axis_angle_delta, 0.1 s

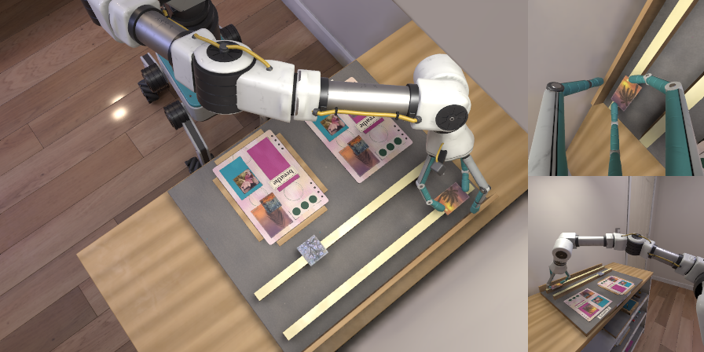R 852 201 65, 60 6 -80, -79 -8 -60, 59, tips 0 -34 199, 33 16 200, -34 15 200. Base. Camera 860 -271 997, -27 16 -95, 52 85 0

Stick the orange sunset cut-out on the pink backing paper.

position: 0.0 -0.1 -0.3; gripper: 4.3; thumb: 0.0 0.1 -0.1; index: -0.7 -0.1 -0.2; middle: 0.8 -0.1 -0.2
base: 0.0 0.0 0.0
